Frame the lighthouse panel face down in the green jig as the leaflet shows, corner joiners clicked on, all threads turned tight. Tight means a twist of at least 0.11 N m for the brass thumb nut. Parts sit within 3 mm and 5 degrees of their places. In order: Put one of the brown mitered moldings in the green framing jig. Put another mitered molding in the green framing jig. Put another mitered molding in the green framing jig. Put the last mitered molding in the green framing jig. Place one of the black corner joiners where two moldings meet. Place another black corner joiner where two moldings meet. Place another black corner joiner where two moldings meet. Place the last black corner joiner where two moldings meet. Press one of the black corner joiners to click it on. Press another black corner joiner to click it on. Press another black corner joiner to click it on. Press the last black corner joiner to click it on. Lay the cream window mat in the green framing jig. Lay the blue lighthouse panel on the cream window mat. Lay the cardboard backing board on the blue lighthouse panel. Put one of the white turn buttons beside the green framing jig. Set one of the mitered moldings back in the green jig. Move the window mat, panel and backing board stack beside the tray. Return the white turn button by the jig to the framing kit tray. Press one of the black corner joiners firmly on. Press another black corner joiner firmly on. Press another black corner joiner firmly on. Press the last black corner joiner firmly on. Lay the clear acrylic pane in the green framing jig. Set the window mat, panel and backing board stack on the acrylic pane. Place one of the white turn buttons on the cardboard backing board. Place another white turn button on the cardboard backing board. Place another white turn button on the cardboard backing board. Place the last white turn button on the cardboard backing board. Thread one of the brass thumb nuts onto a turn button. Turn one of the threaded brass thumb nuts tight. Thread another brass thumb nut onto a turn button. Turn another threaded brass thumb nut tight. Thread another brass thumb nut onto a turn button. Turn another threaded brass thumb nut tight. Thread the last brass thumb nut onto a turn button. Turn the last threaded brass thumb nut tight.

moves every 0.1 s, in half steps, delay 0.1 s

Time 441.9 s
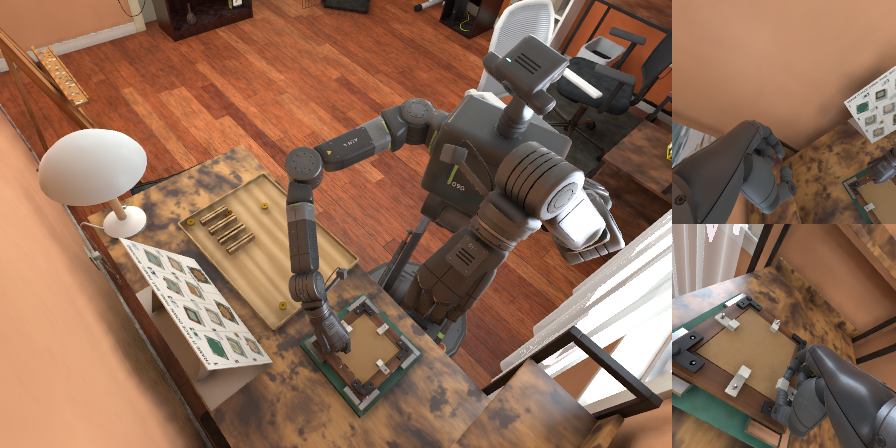C554 R521774341500600501567501426004t518533606i518559608m507545563r490542556l478542551e497698426 L540634312500600500575500566006t517468606i518438608m506457574r490459566l478461559e616636347

R530510460e528514458
R514510483e516510479
hold
hold
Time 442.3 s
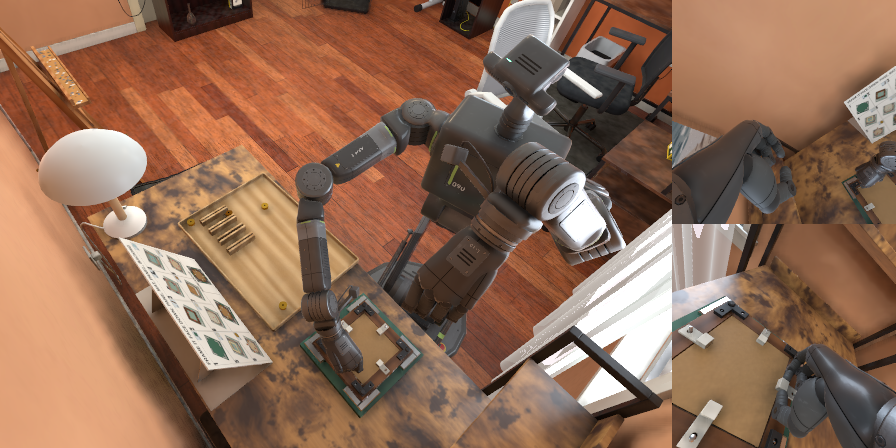C554 R527776333500600501567501426004t518533606i518559608m507545563r490542556l478542551e501700421 L541634312500600500575500566006t517468606i518438608m506457574r490459566l478461559e616636347

hold
hold
R500500503496496502500
R500502503495494503500
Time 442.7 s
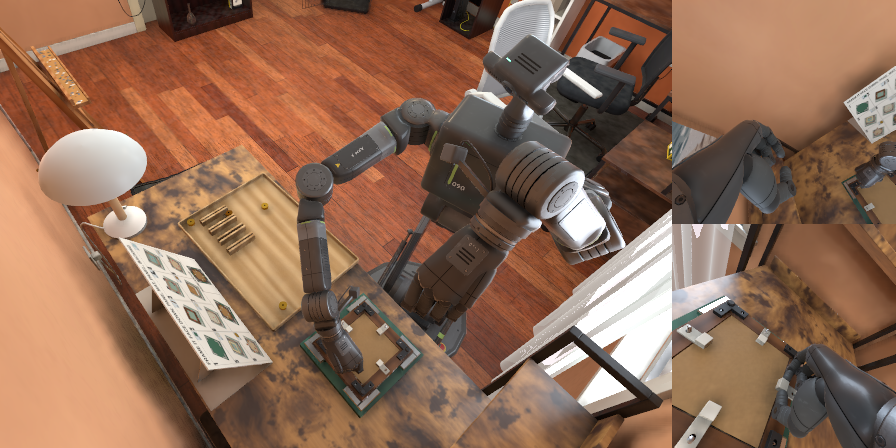C554 R526776333500600500567500426004t518533606i518559608m507545563r490542556l478542551e501700421 L540634312500600500575500566006t517468606i518438608m506457574r490459566l478461559e616636347

R500506503
R503508503499498502500
R503506503
hold
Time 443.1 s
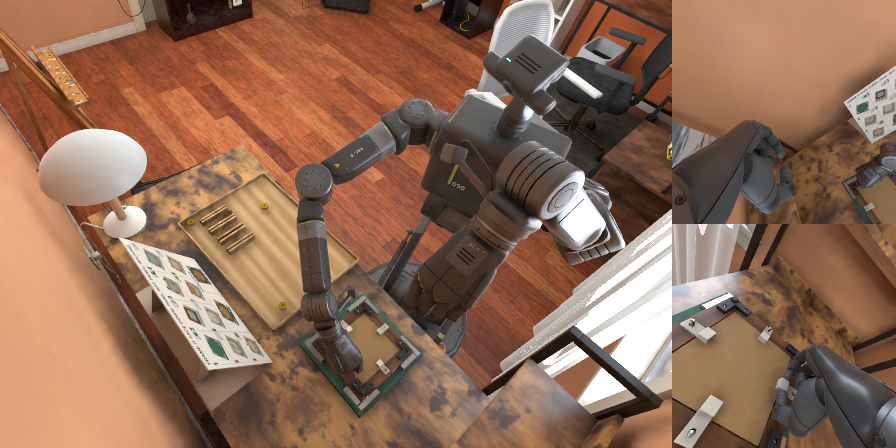C554 R526777333498600498569500428004t518533606i518559608m507545563r490542556l478542551e501701421 L540634312500600500575500566006t517468606i518438608m506457574r490459566l478461559e616636347

hold
hold
R502504501
R502508501500502500500
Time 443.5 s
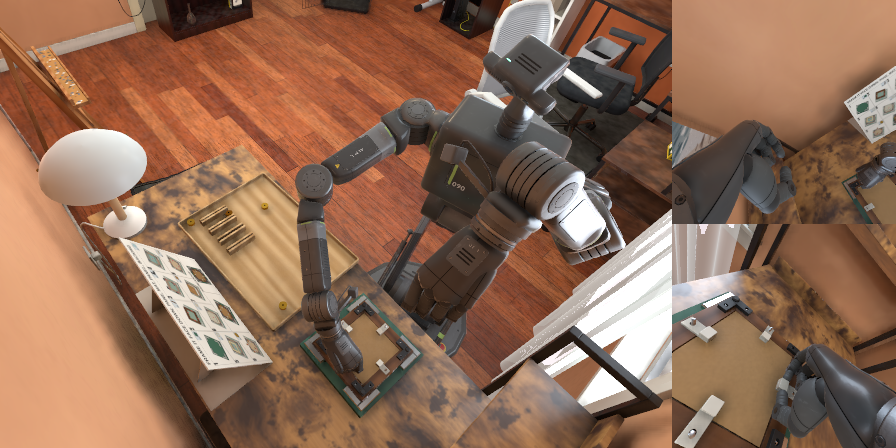C554 R526778333498600498569500428004t518533606i518559608m507545563r490542556l478542551e501701421 L541634312500600500575500566006t517468606i518438608m506457574r490459566l478461559e615636347

R502510501500504500500
R502508501500504500500
R502506501
hold
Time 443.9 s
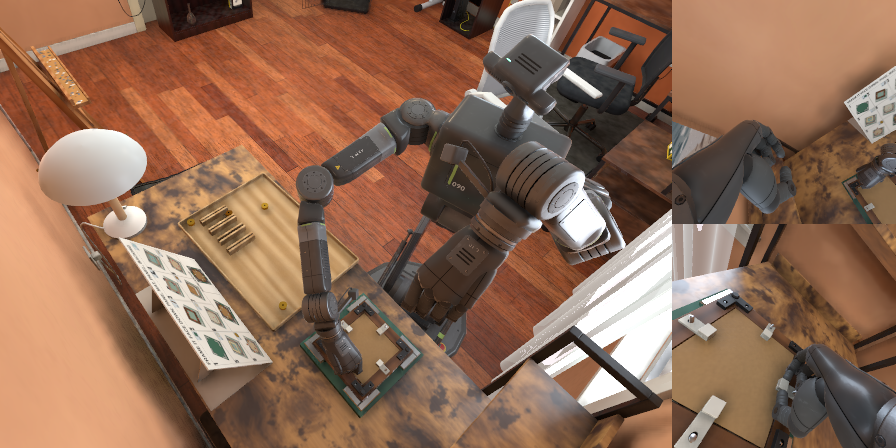C554 R526780333498600498567500426004t518533606i518559608m507545563r490542556l478542551e501702421 L541634312500600500575500566006t517468606i518438608m506457574r490459566l478461559e615636347

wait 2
Rt500504498i501494497r500501500
Rt500501499i500498499r500501500
Rt500499500i500501500r500499500
Rt500498500i500501500r500499500
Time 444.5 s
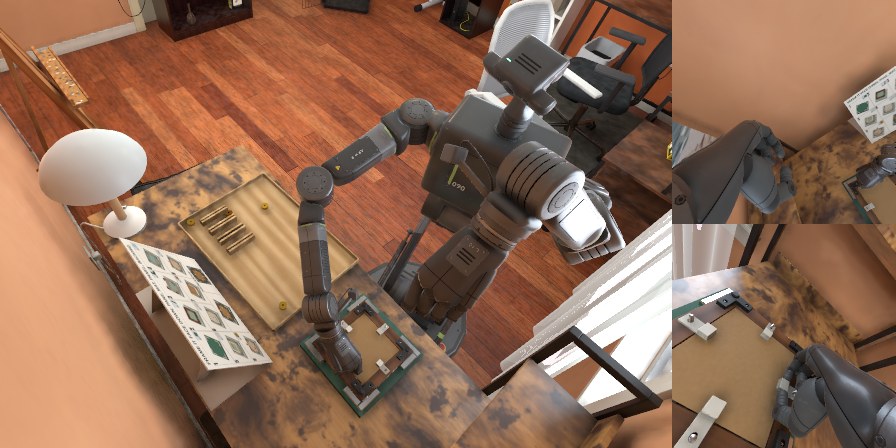C554 R526780333499600498567500426004t518533606i518560608m507545563r490543556l478542551e501703421 L541634312500600500575500566006t517468606i518438608m506457574r490459566l478461559e615636347

Rt500497501i500502500
Rt500497500i500503500
Rt500495501i499507500m500500502r500500501l500499501
Rt500498500m500499506r500499502l501497503
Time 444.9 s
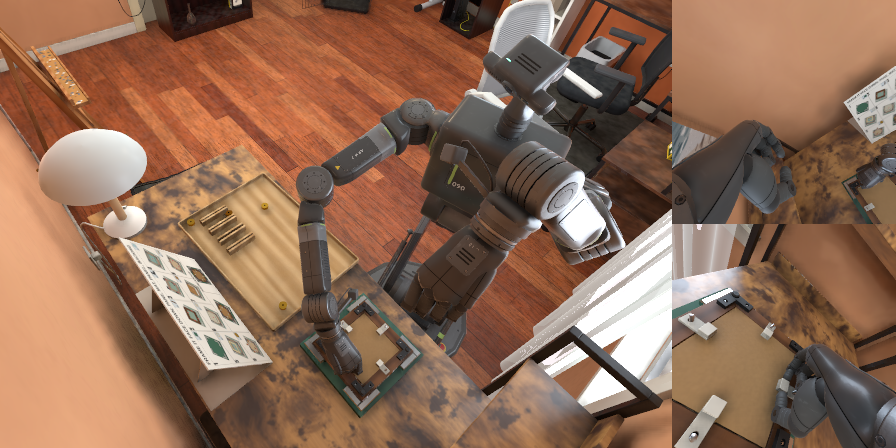C554 R526780333498600498567500426009t517530607i518562608m507545563r490542556l478542551e501703421 L540634312500600500575500566006t517468606i518438608m506457574r490459566l478461559e615636347

Ri499505499m500498507r500499506l501498505
Rm500499507r500499504l500499503
Ri500500499m500500505l500501504
Ri500498500r500500502l500500503
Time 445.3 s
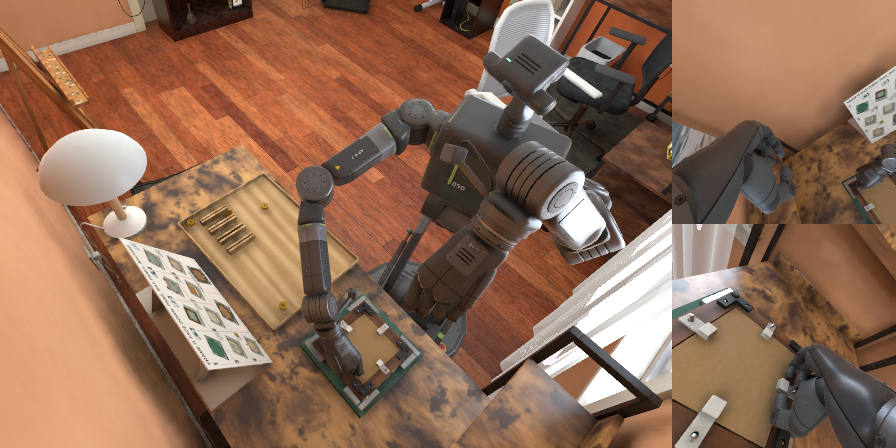C554 R526780333499600498567500426013t517527607i517569607m507543571r490541561l478540555e501703421 L540634312500600500575500566006t517468606i518438608m506457574r490459566l478461559e615636347

Rl500500503
Rm500500501r500500502
Rr500500502
Rr500500502l501500501
R502478501r500500502
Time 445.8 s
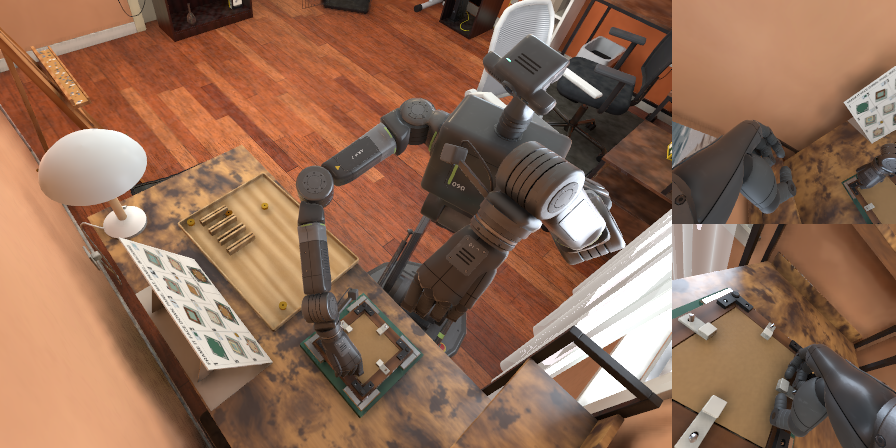C554 R526780333498600498567500426012t517528607i517567607m507543574r490540564l478540559e501703421 L540634312500600500575500566006t517468606i518438608m506457574r490459566l478461559e615636347

R500444503500502500500
R486426519500508500500t499494500i499505500e468448528
R465440549500518500500l500499500e455446554
R444466576500526500500e449456586
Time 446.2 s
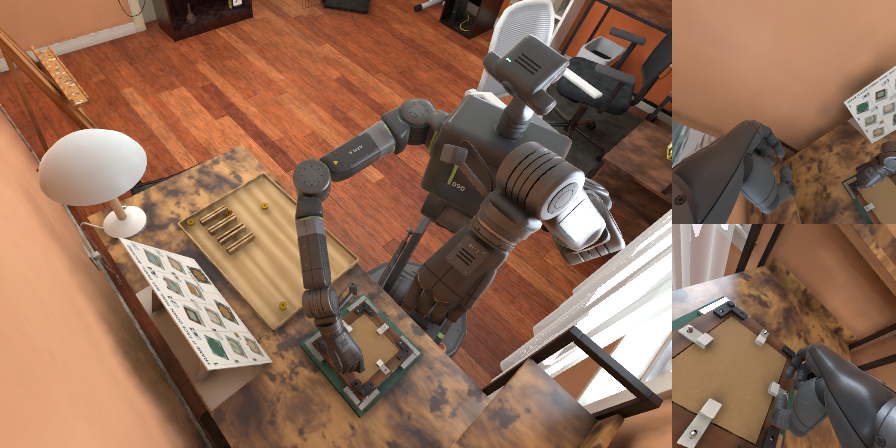C554 R524770335498600498565500424017t517525607i517570607m507543574r490540566l479540559e496694427 L541634312500600500575500566006t517468606i518438608m506457574r490459566l478461559e615636347

R434484591500530500500i500501500e454466592
R431494594501530498500e461472599
R433496592501532498500e470476598
R431498591501532498500e477480597
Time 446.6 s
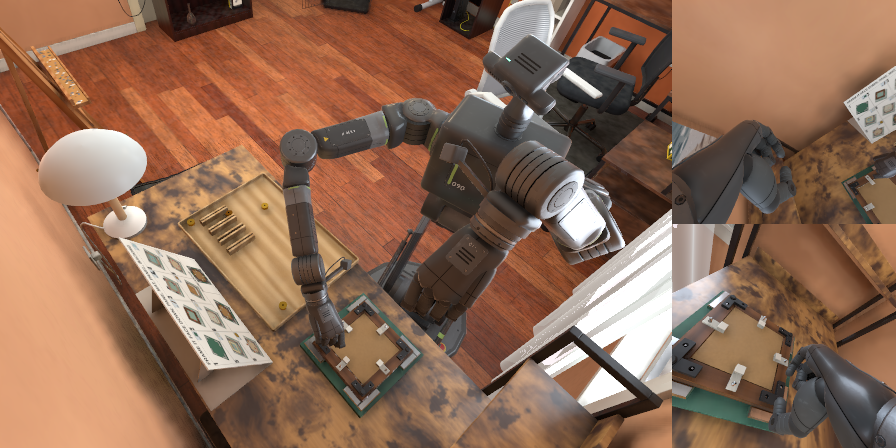C554 R513768351498600498550500413020t517522607i517572607m507543574r490540566l479539559e489689442 L540634312500600500575500566006t517468606i518438608m506457574r490459566l478461559e615636347

R433498592500532500500e484480597
R433498592500532500500e491484593
R433496592501532498500
R434498591501530498500
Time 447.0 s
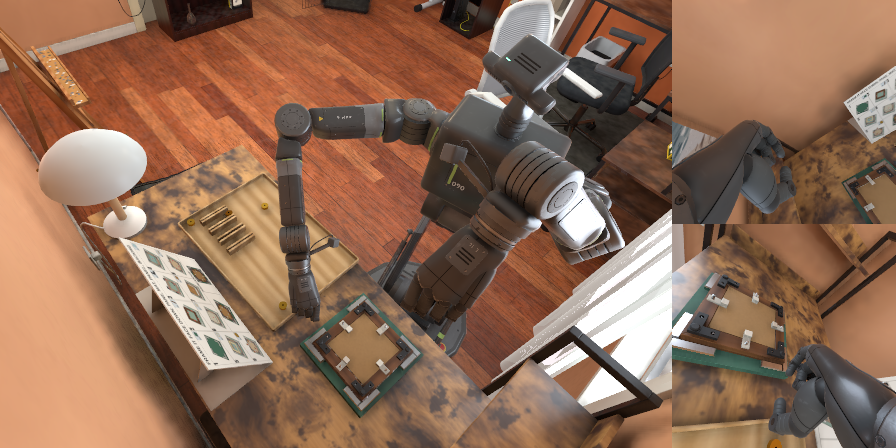C554 R498768369498600498529499404020t517522607i517572607m507543574r490540566l479539559e485685462 L540634312500600500575500566006t517468606i518438608m506457574r490459566l478461559e616636347

R431498591502532501500
R430498593502532501500
R430498593500532500500
R433498592501532498500
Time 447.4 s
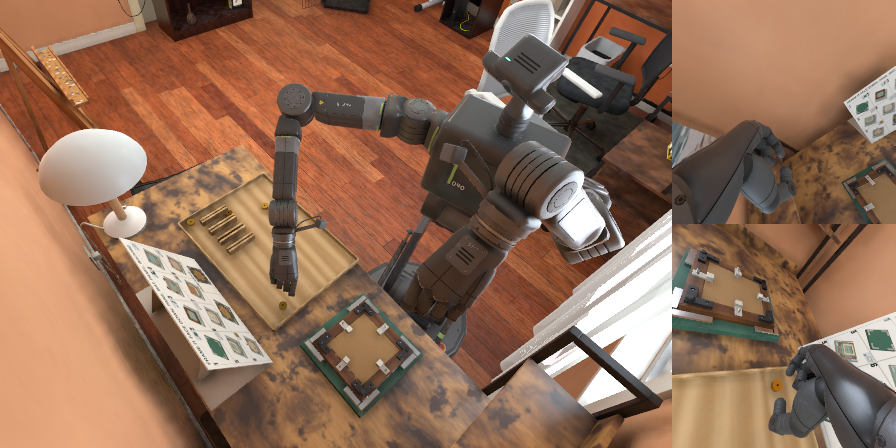C554 R482768390498600499505499400020t517522607i517572607m507543574r490540566l479539559e488683485 L540634312500600500575500566006t517468606i518438608m506457574r490459566l478461559e616636347

R433498592501532498500
R431498591500532500500
R430496593500532500500
R431496591500532500500
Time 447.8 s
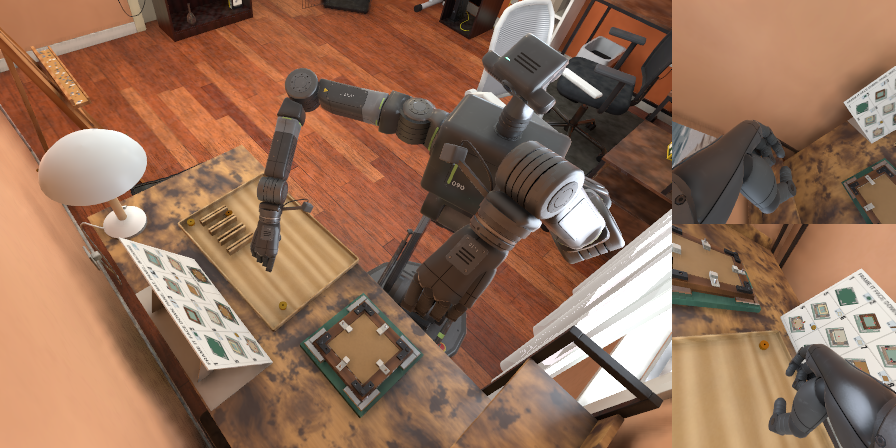C554 R468768409499600499482499402020t517522607i517572607m507543574r490540566l479539559e493683500 L540634312500600500575500566006t517468606i518438608m506457574r490459566l478461559e616636347

R433498592503532500500
R433498592502532501500
R431496591500532500500
R432498590500530500500
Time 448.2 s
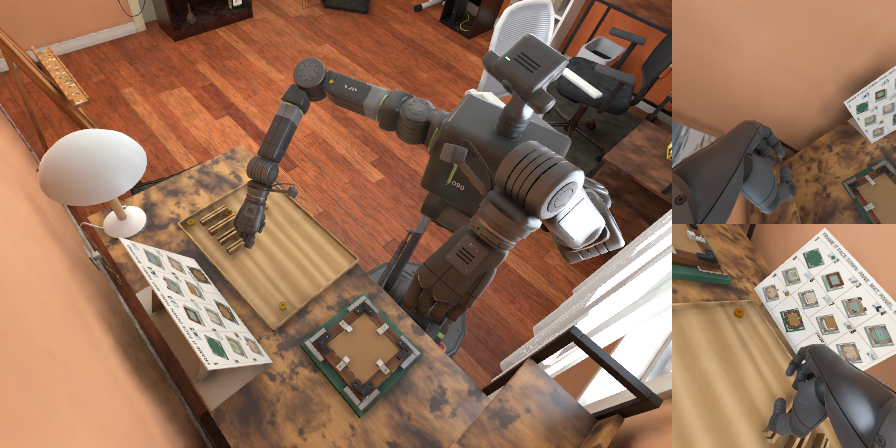C554 R454768427499600500461500408020t517522607i517572607m507543574r490540566l479539559e498681509 L540634312500600500575500566006t517468606i518438608m506457574r490459566l478461559e616636347

R431498591500532500500e522500527
R433496592500532500500e516502524
R433496592500532500500e515502519
R435504587500530500500e506502508
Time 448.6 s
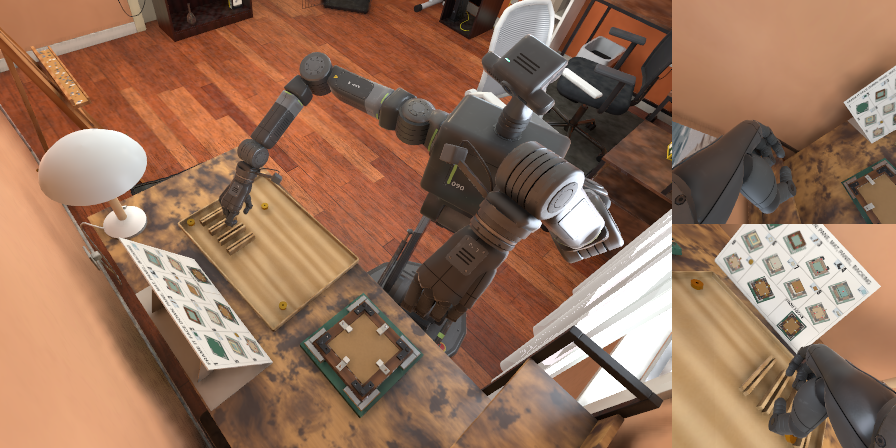C554 R440768446500600500442500419020t517522607i517572607m507543574r490540566l479539559e502681514 L540635312500600500575500566006t517468606i518438608m506457574r490459566l478461559e615636348

R439522582502528501500 Le500498497
R455542561502522501500
R478560528
R496556507
